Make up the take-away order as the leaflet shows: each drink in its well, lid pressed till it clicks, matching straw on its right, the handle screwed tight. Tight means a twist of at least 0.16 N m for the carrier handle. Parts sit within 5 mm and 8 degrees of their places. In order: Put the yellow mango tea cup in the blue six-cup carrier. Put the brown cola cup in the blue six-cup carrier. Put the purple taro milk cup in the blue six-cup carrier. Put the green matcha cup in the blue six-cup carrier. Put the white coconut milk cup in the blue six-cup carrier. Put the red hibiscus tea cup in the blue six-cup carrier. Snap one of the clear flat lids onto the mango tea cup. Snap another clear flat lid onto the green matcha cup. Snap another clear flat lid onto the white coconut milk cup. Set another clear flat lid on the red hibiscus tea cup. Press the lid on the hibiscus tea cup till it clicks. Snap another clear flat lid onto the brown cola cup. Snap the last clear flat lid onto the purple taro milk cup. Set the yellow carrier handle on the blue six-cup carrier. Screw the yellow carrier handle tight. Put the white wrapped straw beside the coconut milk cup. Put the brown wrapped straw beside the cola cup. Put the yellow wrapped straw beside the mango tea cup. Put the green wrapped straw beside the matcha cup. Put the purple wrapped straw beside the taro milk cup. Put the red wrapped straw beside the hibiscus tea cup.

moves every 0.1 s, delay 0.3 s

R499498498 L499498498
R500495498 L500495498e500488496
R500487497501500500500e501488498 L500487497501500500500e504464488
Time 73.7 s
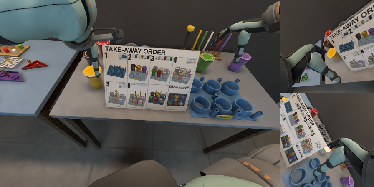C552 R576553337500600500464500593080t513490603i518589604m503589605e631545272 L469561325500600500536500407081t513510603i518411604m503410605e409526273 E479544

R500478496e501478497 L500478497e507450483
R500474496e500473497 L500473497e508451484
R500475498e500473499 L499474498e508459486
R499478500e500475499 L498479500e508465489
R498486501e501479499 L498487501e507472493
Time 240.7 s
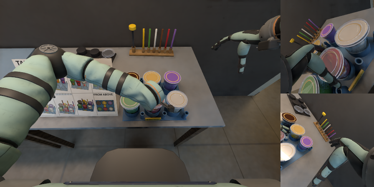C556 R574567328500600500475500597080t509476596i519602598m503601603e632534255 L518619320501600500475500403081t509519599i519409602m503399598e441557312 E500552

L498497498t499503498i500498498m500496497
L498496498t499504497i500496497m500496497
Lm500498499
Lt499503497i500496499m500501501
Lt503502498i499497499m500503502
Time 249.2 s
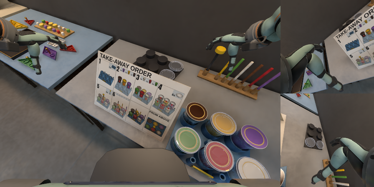C556 R572576339500600500477500597080t512477596i517601597m503602598e630545267 L428567327500600500476500403081t513524595i518398596m503397597e371529251 E500552

R493535540501504499500
R493535540501503500500
R494535540502503500500
R494535540502503500500
R494535540501503499500
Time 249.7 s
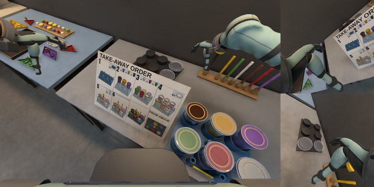C556 R569593359500600499483501598080t512477596i517601597m503602598e622558281 L428567327500600500476500403081t513524595i518398596m503397597e371529250 E500552

R493535540501503499500
R493534539502503500500
R494531536502503500500
R496527532502503499500
R497520524502503499500
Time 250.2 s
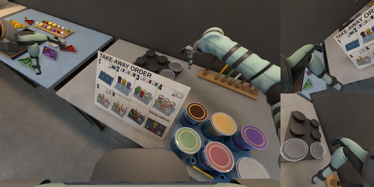C556 R565615383500600498488502599080t512477596i517601597m503602598e601572297 L428567327500600500476500403081t513524595i518398596m503397597e372529250 E500552

R498513516
R499506507
hold
hold
R501498499
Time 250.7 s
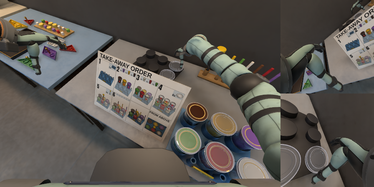C556 R563628397500600499492501600080t512477596i517601597m503602598e585574304 L428567327500600500476500403081t513524595i518398596m503397597e372529250 E500552

hold
hold
hold
hold
hold
hold
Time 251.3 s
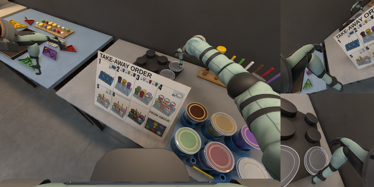C556 R563628398500600500492500600080t512477596i517601597m503602598e585574304 L428567327500600500476500403081t513524595i518398596m503397597e372529250 E500552

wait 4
R502507498
R504516498
R503521499
R502522499
R501517498
R500511498
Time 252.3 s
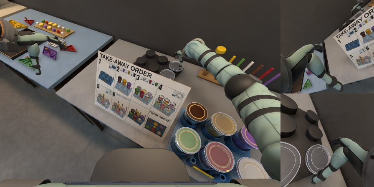C556 R563634398500600500492500600080t512477596i517601597m503602598e582577304 L428567327500600500476500403081t513524595i518398596m503397597e372529250 E500552

hold
R500500498
hold
R501498498
Rt502500501i501497502
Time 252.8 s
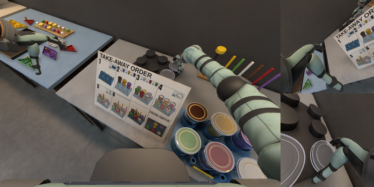C556 R564640398500600500492500600080t512477596i517601597m503602598e579578304 L428567327500600500476500403081t513524595i518398596m503397597e372529250 E500552

Rt502505503i501493503
Rt503509505i501492503
Rt503508504i501492503
Rt502507503i500492502
Rt502505502i500492502
Rt502504501i500492502
Rt502503501i500492502
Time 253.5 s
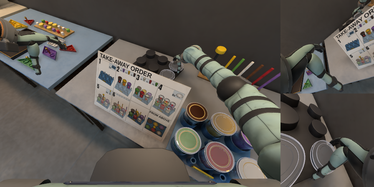C556 R564640398500600500492500600080t516483600i519594600m503602598e579578304 L428567327500600500476500403081t513524595i518398596m503397597e372529250 E500552

Rt500503501
Rt498504502
Rt496505502
hold
hold
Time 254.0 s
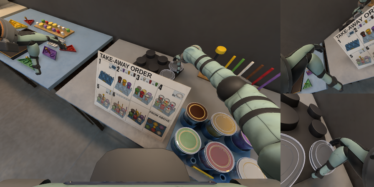C556 R564640398500600500492500600080t517483600i519590601m503602598e579578304 L428567327500600500476500403081t513524595i518398596m503397597e372529250 E500552

R500486497500499500500
R500474495500497501500
R501471484500491501500
R502474472500486500500
R502480464500483500500e542499480
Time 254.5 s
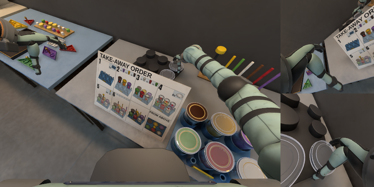C556 R564638398500600500492500600080t514483600i519590601m503602598e580578304 L428567327500600500476500403081t513524595i518398596m503397597e372529250 E500552

R501485461499482501500
R501487459499482501500
R501488459499482500500
R500489459499482500500
R500488460499482501500
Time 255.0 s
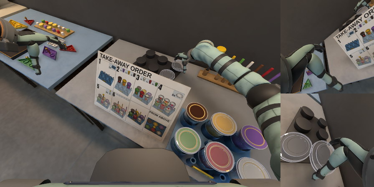C556 R564626381500600501464499593080t513483600i519590601m503602598e605577292 L428567327500600500476500403081t513524595i518398596m503397597e371529250 E500552

R500488460499482501500
R501488459499482501500
R501489459499482501500
R500489460499482500500
R500489460498482500500
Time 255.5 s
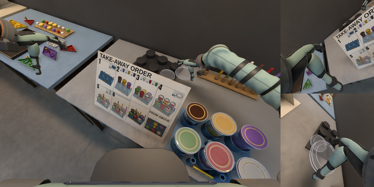C556 R564620360500600501436499576080t513483600i519590601m503602598e619574279 L428567327500600500476500403081t513524595i518398596m503397597e372529250 E500552

R501488460499482500500
R501488460499482501500
R500488460499482501500
R500489460499482500500
R500488459499482500500
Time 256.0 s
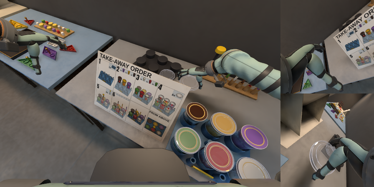C556 R564614338500600501414500551080t513483600i519590601m503602598e628567267 L428567327500600500476500403081t513524595i518398596m503397597e371529250 E500552

R501488460499482500500
R501489461499483500500
R500491464499484501500
R500494468499486501500
R500499476499489500500
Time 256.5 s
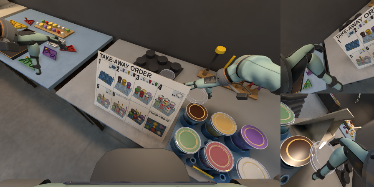C556 R564609316501600501402500520080t513483600i519590601m503602598e634559257 L428567327500600500476500403081t513524595i518398596m503397597e371529251 E500552

R500502485499492500500
R500501493
hold
hold
R500499499
